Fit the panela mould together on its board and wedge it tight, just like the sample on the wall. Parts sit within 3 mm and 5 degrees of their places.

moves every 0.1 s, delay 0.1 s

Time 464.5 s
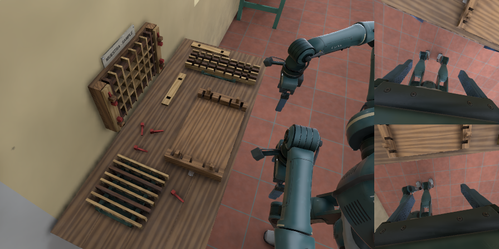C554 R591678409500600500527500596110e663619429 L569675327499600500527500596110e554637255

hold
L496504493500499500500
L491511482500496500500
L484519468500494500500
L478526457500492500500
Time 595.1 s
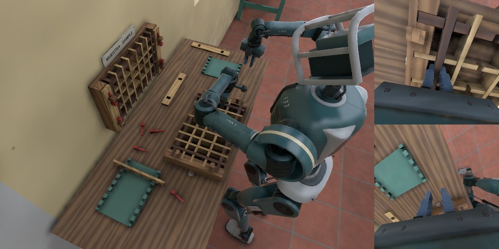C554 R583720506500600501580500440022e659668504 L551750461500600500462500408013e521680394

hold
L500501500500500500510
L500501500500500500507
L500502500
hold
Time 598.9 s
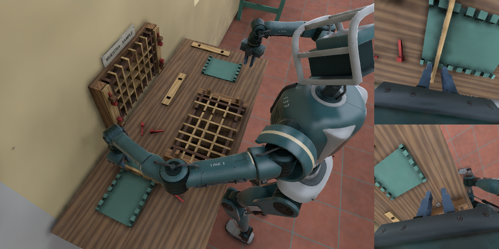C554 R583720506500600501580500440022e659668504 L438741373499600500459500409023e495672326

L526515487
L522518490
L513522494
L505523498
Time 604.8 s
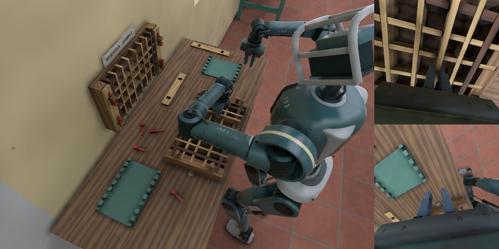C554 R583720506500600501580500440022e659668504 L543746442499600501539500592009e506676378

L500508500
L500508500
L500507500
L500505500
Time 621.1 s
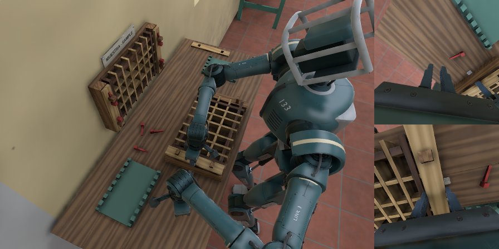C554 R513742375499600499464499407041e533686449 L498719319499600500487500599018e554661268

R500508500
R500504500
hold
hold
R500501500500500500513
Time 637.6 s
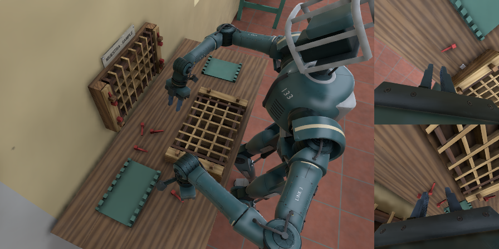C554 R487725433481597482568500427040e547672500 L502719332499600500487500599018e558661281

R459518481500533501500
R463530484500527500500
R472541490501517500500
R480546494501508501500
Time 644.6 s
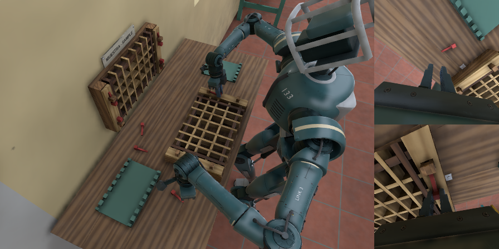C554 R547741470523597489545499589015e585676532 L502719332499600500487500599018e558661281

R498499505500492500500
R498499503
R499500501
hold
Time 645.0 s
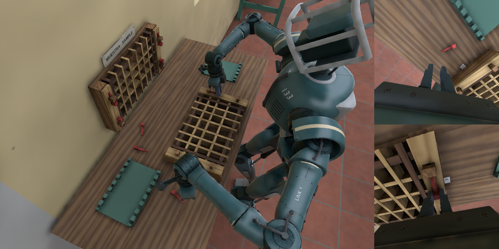C554 R547741472524597491537500593015e585676532 L502719332499600500487500599018e558661281

hold
R496501502
R492501503
R489501504
R488500505
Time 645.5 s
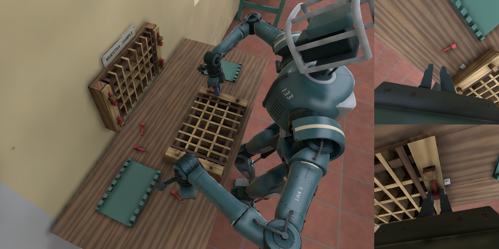C554 R545742473524597491536500593015e584676532 L502719332499600500487500599018e558661281

R489500505
R490500504
R493500503
R496500501
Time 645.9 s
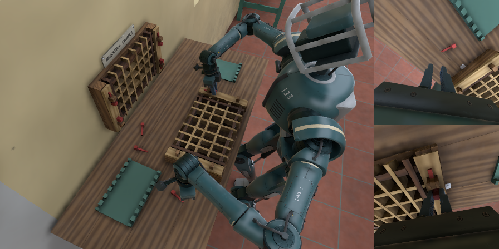C554 R540742475524597491537500593015e583676531 L502719332499600500487500599018e558661281

hold
hold
R500500500500500500511
hold
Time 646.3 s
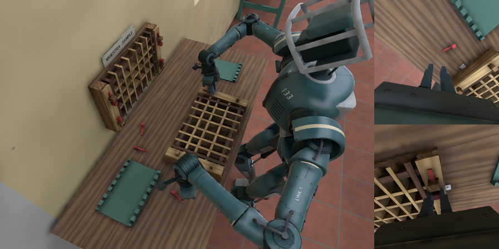C554 R539742475524597491537500593015e582677531 L502719332499600500487500599018e558661281

hold
hold
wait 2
R500486500
R497470499500499501500
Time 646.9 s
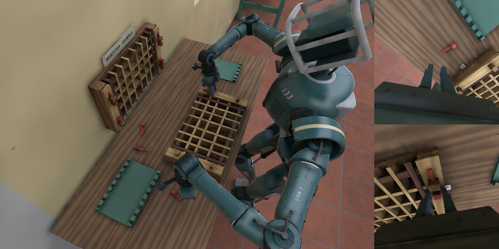C554 R539742475524597491537500593026e582676531 L502719332499600500487500599018e558661281

R484461492501497505500e488484497
R470462483503495508504e474486489
R454474475505493512500
R444490470505491515500
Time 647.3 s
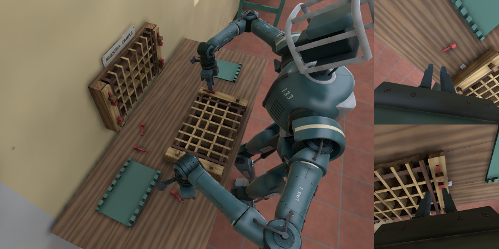C554 R533728472518598494533500594030e577671529 L502719332499600500487500599018e558662281

R441500468505490516500
R440501467504490517500
R439500466503490518500
R440500467503490518500
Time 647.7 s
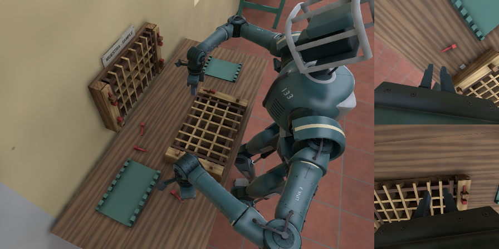C554 R509725459496600501520500598030e560672517 L502719332499600500487500599018e558661281

R439500466503489518500
R439500466502490518500
R439503466501490518500
R440508468500491517500
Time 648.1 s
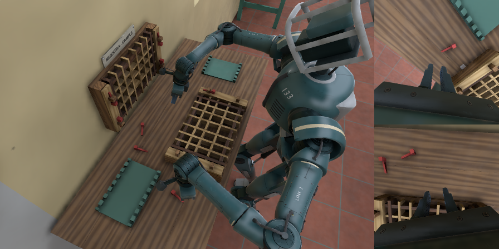C554 R485725444472596502506499600030e548672502 L502719332499600500487500599018e558661281

R447518475500493514500
R455529483500495510500
R464539491500497506500
R471542496
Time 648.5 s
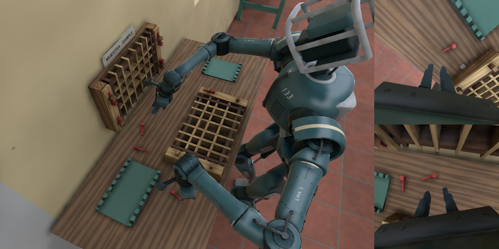C554 R463731433455589498496500600030e541676488 L502719332499600500487500599018e558661281

R478540499
R483534500500499501500
R490521501
hold
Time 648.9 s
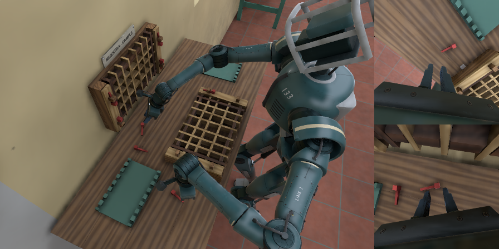C554 R453747431453588497494500600030e540683476 L502719332499600500487500599018e558661281

R500502501
hold
hold
hold
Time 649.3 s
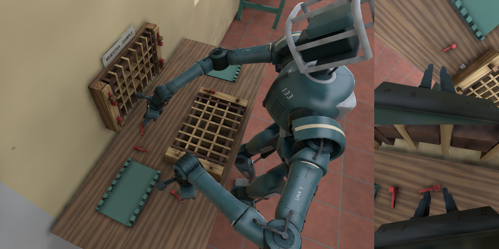C554 R452749431453588497494500600030e540684474 L502719332499600500487500599018e558661281

R496509500
R491517500500501500500
R490520499
R491516499
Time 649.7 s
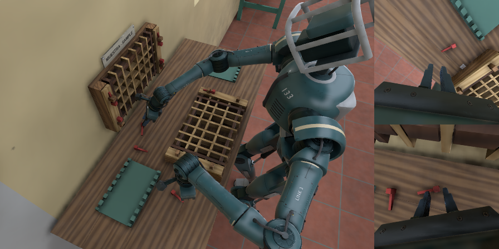C554 R451752431453588498494500600030e539686471 L502719332499600500487500599018e558661281

R495510500
hold
hold
R500500500500500500470
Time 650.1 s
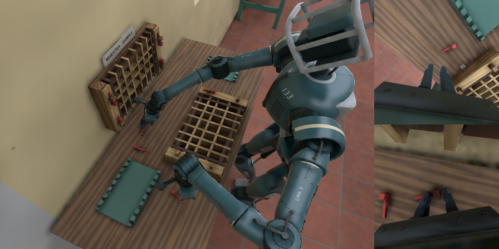C554 R448757431453588498494500600030e539688464 L502719332499600500487500599018e558661281

hold
hold
hold
hold
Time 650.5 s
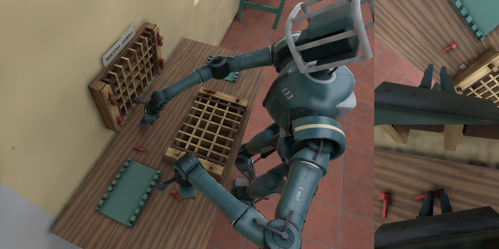C554 R448757431453588498494500600015e539688464 L502719332499600500487500599018e558661281

hold
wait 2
R500485500
R500468500
R499450501
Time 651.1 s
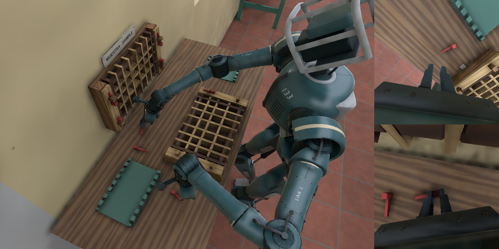C554 R448753431453588498495500600015e539687465 L502719332499600500487500599018e558661281

R502444499
R513443494
R526453489
R533471487
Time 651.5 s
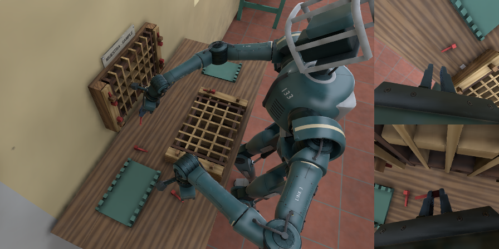C554 R451731430453588498495499600015e538676475 L502719332499600500487500599018e558661281

R532488488
R520499492
hold
hold
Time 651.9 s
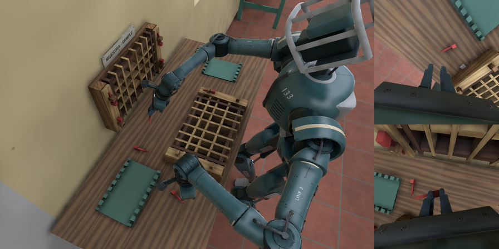C554 R462725426453588498495499600015e539672483 L502719332499600500487500599018e558661281

hold
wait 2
B499500495
B496501482
B491502464
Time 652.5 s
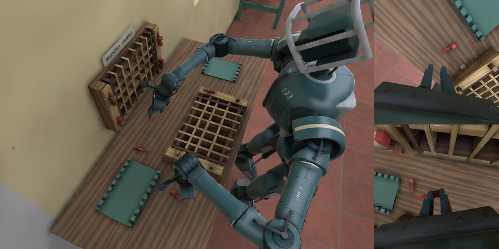C554 R462726427453588498495499600015e540673483 L502719332499600500488500599018e558661281

B487503448
B485504439
B484504437
B486503444
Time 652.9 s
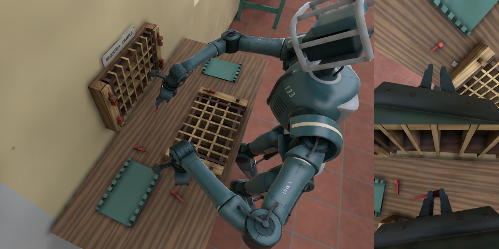C554 R471726446453588504508500600015e556673491 L498719346499600500501500600018e546661288

B489502457
B494501476
hold
hold
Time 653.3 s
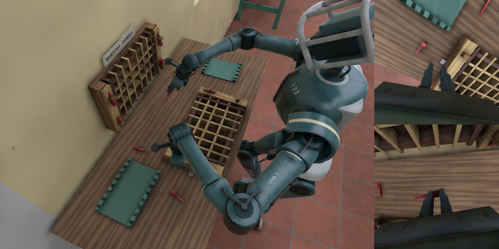C554 R483725462454588510521500598015e572673497 L497719361499600500514500599018e537661297

hold
hold
hold
R507500502500513500500
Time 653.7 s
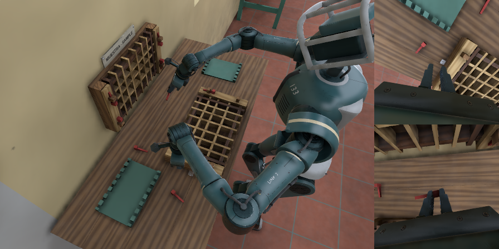C554 R482726462454588510521500598015e572673497 L497719360499600500514500599018e537661297

R514501505500526500500
R519501506500535500500
R521501507500539500500
R522501507500541500500
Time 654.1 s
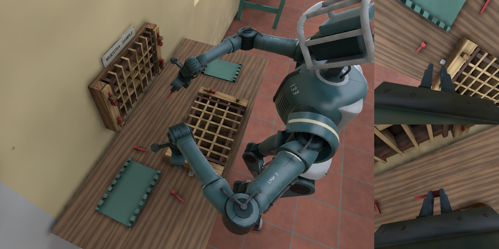C554 R488726464461588526556500583015e571672496 L497719360499600500514500599018e537661297

R523501507500541500500
R524502506500541499500
R525501505500541499500
R525501504500541500500e495508487
